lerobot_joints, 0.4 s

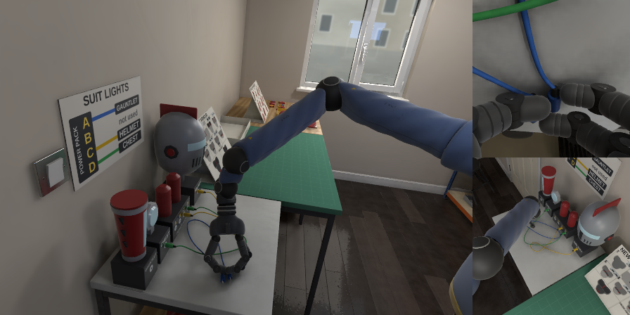R joints 101 40 -123 98 -44 33 -47, 730 -135 11, -25 49 -84, -93 -36 7, 0, tips 0 -12 158, 15 17 159, -15 -1 156. Torso joints 666. Base. Camera 564 514 707, 23 -88 -41, -95 -29 8
{"j1.pos": 100.8, "j2.pos": 39.8, "j3.pos": -123.3, "j4.pos": 98.0, "j5.pos": -44.0, "j6.pos": 32.6, "j7.pos": -46.9, "grip.pos": 0, "thumb_x.pos": 0.0, "thumb_y.pos": -12.1, "thumb_z.pos": 158.2, "index_x.pos": 15.2, "index_y.pos": 16.9, "index_z.pos": 159.0, "middle_x.pos": -15.2, "middle_y.pos": -0.5, "middle_z.pos": 156.3, "t1.pos": 665.9, "forward.pos": 0.0, "left.pos": 0.0, "turn_left.pos": 0.0}

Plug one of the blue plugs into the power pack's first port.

{"j1.pos": 102.0, "j2.pos": 40.4, "j3.pos": -122.7, "j4.pos": 98.8, "j5.pos": -45.0, "j6.pos": 33.4, "j7.pos": -46.6, "grip.pos": 0, "thumb_x.pos": 0.0, "thumb_y.pos": 3.9, "thumb_z.pos": 148.5, "index_x.pos": 15.2, "index_y.pos": 0.2, "index_z.pos": 151.6, "middle_x.pos": -15.2, "middle_y.pos": -7.5, "middle_z.pos": 152.4, "t1.pos": 665.8, "forward.pos": 0.0, "left.pos": 0.0, "turn_left.pos": 0.0}
